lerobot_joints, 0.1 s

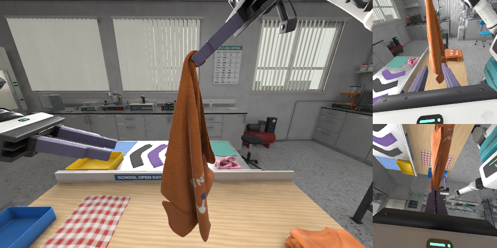R joints 134 10 -86 25 -33 106 -46, 481 -29 653, 0 74 -67, -100 -1 0, 3. L joints 82 78 -52 109 140 -65 -39, 433 189 449, 26 -88 -40, -96 -29 0, 46. Torso joints 380. Base. Head 0 17. Camera 164 0 595, 95 0 -30, 0 -100 0
{"right_j1.pos": 133.5, "right_j2.pos": 10.3, "right_j3.pos": -86.3, "right_j4.pos": 25.0, "right_j5.pos": -33.0, "right_j6.pos": 105.9, "right_j7.pos": -45.6, "right_grip.pos": 2, "left_j1.pos": 82.0, "left_j2.pos": 77.5, "left_j3.pos": -52.5, "left_j4.pos": 108.5, "left_j5.pos": 139.7, "left_j6.pos": -65.1, "left_j7.pos": -39.0, "left_grip.pos": 36, "t1.pos": 380.4, "forward.pos": 0.0, "left.pos": 0.0, "turn_left.pos": 0.0, "pan.pos": -0.1, "tilt.pos": 17.3}

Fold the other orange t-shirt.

{"right_j1.pos": 133.5, "right_j2.pos": 10.3, "right_j3.pos": -86.3, "right_j4.pos": 25.0, "right_j5.pos": -33.0, "right_j6.pos": 105.9, "right_j7.pos": -45.6, "right_grip.pos": 1, "left_j1.pos": 74.1, "left_j2.pos": 79.5, "left_j3.pos": -53.3, "left_j4.pos": 108.8, "left_j5.pos": 145.5, "left_j6.pos": -61.8, "left_j7.pos": -51.1, "left_grip.pos": 36, "t1.pos": 380.5, "forward.pos": 0.0, "left.pos": 0.0, "turn_left.pos": 0.0, "pan.pos": -0.1, "tilt.pos": 17.3}
